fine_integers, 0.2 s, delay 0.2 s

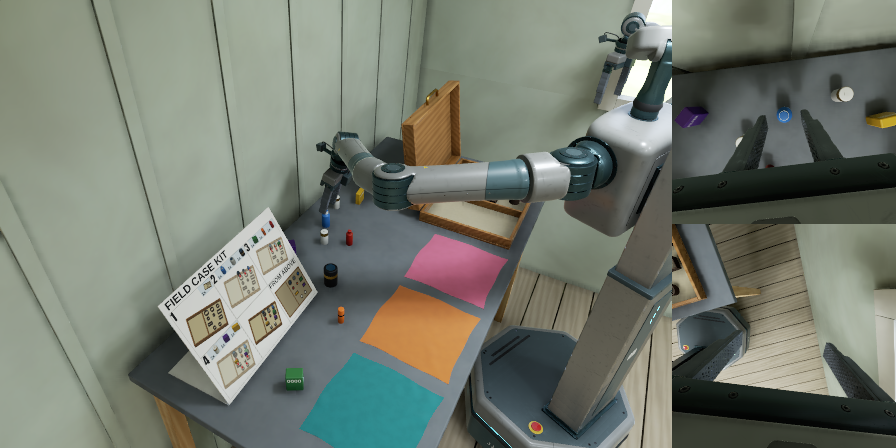R 404 -565 312, 0 0 -100, 0 -100 0, 128. L 694 527 91, 24 11 -96, 43 -90 0, 53. Base. Camera -423 1299 1045, 64 -47 -61, -59 -81 0
40386,-56455,31156,-31401,0,35,12800,69411,52705,9136,-29834,-6750,-4009,5299,0,0,0

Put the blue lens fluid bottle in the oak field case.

40371,-56438,31171,-31408,7,15,12800,69630,52805,6294,-29831,-6748,-3994,5299,-7,2,-2
